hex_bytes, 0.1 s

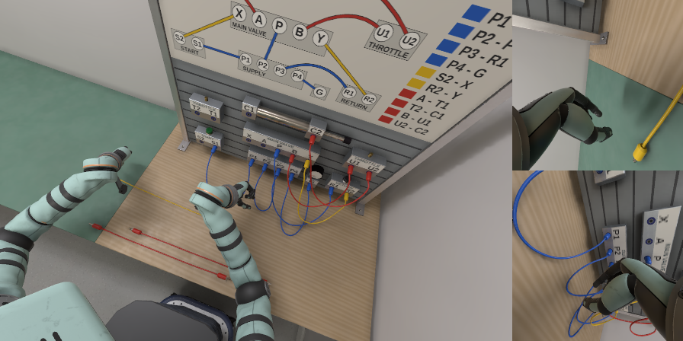R 60 715 294, 54 82 -20, 36 -1 93, 13, tips 13 21 104, 13 57 105, 5 37 62. L -395 746 440, -52 82 24, -41 1 -91, 13, tips 13 -21 105, 13 -57 105, 5 -36 62. Base. Camera 809, 9 86 50, 99 -11 0

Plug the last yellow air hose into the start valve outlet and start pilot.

7FF80F80D800800800D7F8008008008008008008008008008097F2800800800800D658008008008008008008008008007BD824800
